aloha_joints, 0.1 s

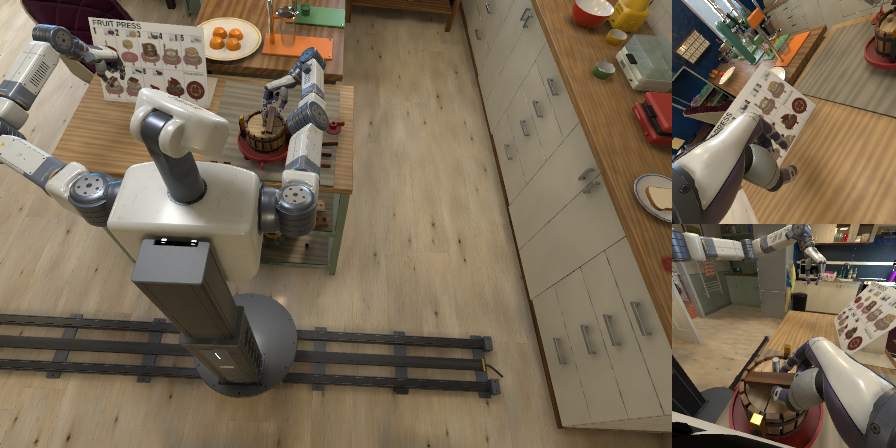R joints 80 5 -45 10 99 -113 -64, 602 -105 1043, -61 16 -78, 5 98 17, 9, tips 15 30 124, 16 64 125, 7 45 66, -10 42 59, -21 40 53. L joints 88 65 -75 81 97 -67 -16, 620 400 1122, 0 0 -100, -87 50 0, 16, tips 15 -25 124, 15 -69 126, 6 -44 74, -10 -40 66, -21 -39 59. Torso joints 746. Base. Camera -428 -269 2023, 51 -6 -86, 2 -100 8
[1.537, 1.139, -1.308, 1.405, 1.689, -1.172, -0.280, 0.17, 0.015, -0.025, 0.124, 0.015, -0.069, 0.126, 0.006, -0.044, 0.074, -0.010, -0.040, 0.066, -0.021, -0.039, 0.059, 1.393, 0.081, -0.792, 0.175, 1.731, -1.970, -1.117, 0.09, 0.015, 0.030, 0.124, 0.016, 0.064, 0.125, 0.007, 0.045, 0.066, -0.010, 0.042, 0.059, -0.021, 0.040, 0.053, 0.746, 0.000, 0.000, 0.000]

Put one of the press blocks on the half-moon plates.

[1.537, 1.139, -1.309, 1.406, 1.688, -1.172, -0.279, 0.16, 0.014, -0.025, 0.124, 0.015, -0.069, 0.126, 0.006, -0.043, 0.074, -0.010, -0.040, 0.066, -0.021, -0.039, 0.060, 1.351, 0.125, -0.792, 0.336, 1.726, -1.947, -1.035, 0.00, 0.016, 0.036, 0.123, 0.016, 0.058, 0.124, 0.007, 0.045, 0.066, -0.010, 0.042, 0.058, -0.021, 0.041, 0.053, 0.746, 0.000, 0.000, 0.000]
